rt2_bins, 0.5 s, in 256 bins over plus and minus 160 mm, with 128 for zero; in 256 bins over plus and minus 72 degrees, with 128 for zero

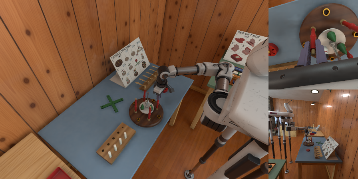R 584 -144 168, 0 0 -100, 0 100 0, 13. Base. Camera 310 548 990, 40 -57 -72, -82 -58 0

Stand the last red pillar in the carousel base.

0 128 128 121 128 128 128 254 128 128 128
